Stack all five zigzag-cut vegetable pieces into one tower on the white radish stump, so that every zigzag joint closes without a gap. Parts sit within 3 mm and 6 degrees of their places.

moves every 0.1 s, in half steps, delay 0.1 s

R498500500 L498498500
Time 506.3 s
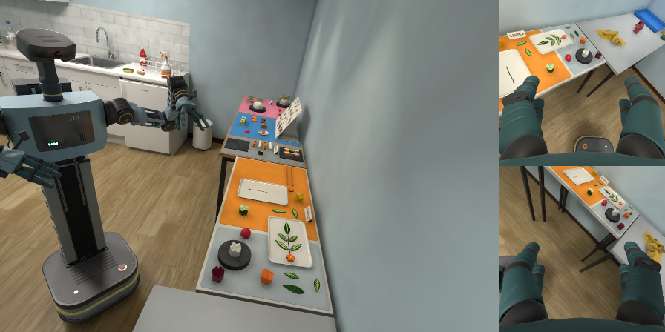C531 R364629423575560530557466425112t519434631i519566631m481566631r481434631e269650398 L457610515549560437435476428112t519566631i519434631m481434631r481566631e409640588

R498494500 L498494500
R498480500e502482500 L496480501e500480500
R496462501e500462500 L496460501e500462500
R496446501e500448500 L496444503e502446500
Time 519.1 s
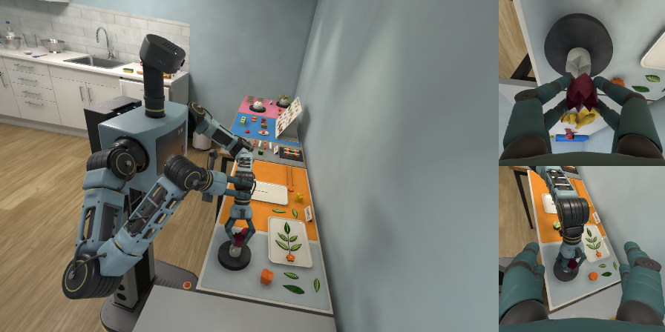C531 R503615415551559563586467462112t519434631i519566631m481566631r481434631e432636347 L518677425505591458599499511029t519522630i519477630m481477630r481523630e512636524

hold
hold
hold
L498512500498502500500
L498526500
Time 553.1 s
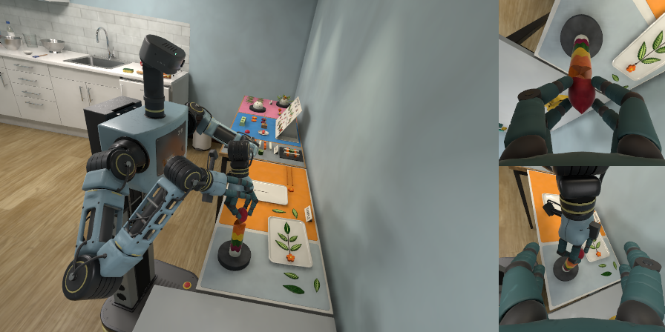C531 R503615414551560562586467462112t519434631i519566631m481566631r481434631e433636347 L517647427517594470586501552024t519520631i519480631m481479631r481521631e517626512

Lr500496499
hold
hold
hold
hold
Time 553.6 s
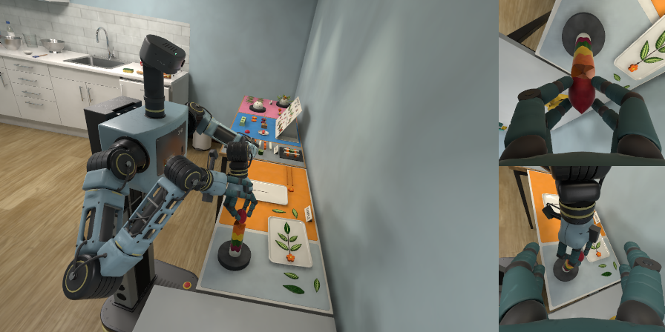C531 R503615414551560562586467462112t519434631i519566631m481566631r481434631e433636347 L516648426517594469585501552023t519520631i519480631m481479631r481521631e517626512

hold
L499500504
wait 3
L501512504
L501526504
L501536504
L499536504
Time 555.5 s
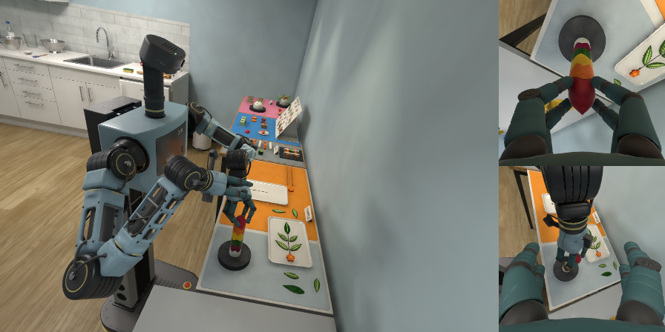C531 R503615414551560562586467462112t519434631i519566631m481566631r481434631e433636347 L516656426518594470585500553023t519520631i519481631m481479631r481521631e516630514

L498486502t500505500i500495500m500496500r500504500
L498472502t500511500i500488500m500489500r500511500
L497458505t500522500i500477500m500478500r500522500
L490442518t500531500i500468500m500468500r500531500
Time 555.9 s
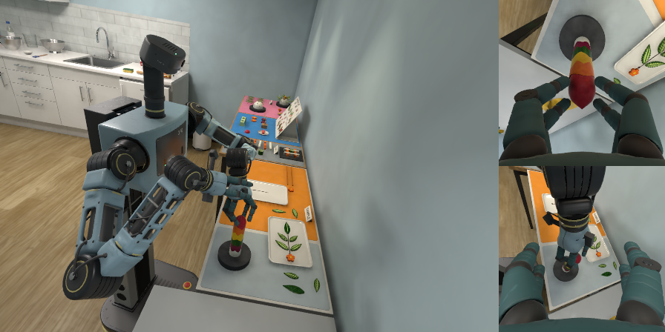C531 R503615414550560562586467462112t519434631i519566631m481566631r481434631e433636347 L516653426518594470585501553037t519527631i519474631m481473631r481527631e516629513

L481434535t500533501i500467501m500465500r500535500e516462514
L466440561t500523500i500476500e522444545
L453452585t500514499i500484499m500485499e520442568
L445466599t500505499i500492499e516440587
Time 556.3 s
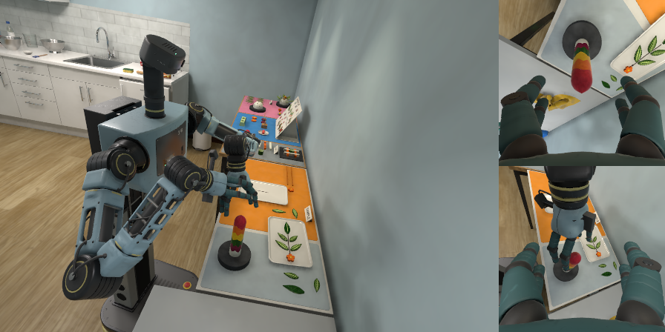C531 R503615414550559563586467462112t519434631i519566631m481566631r481434631e433636347 L513643432518594470585500553106t519563632i519440632m481438632r481563632e518623515

L445474599e505456580
L453482581m500499500e502470568
L462486564
L477492538
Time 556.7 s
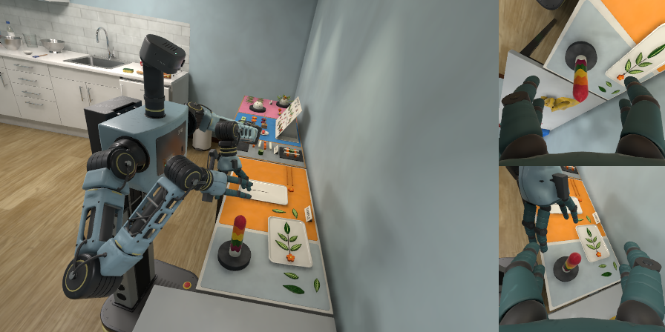C531 R503615415551559563586467462112t519434631i519566631m481566631r481434631e433636347 L505639446518593469585500553112t519566631i519434631m481434631r481566631e520615528

L487496520
hold
hold
hold
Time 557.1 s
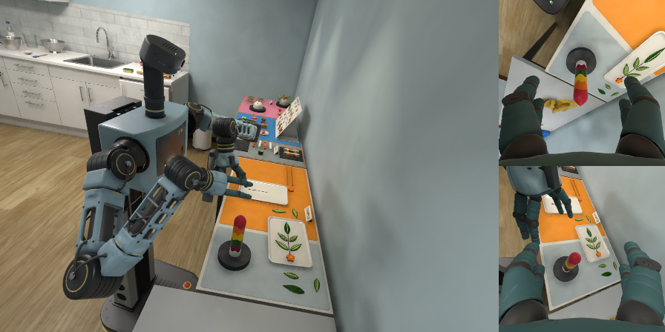C531 R503615415550560562586467462112t519434631i519566631m481566631r481434631e433636347 L502638450518594470585500553112t519566631i519434631m481434631r481566631e519614532

hold
hold
hold
hold
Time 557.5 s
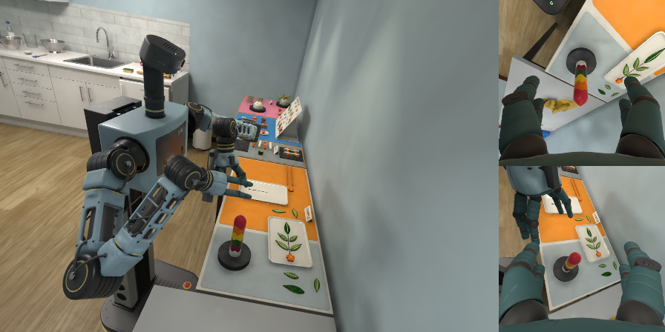C531 R503615415551560562586467462112t519434631i519566631m481566631r481434631e433636347 L502638450518594470585500553112t519566631i519434631m481434631r481566631e519614532

hold
hold
hold
hold
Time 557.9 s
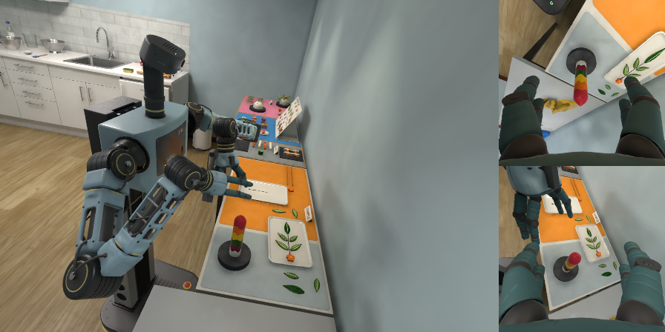C531 R503615415550560562586467462112t519434631i519566631m481566631r481434631e433636347 L502638450518594470585500553112t519566631i519434631m481434631r481566631e519614532

done
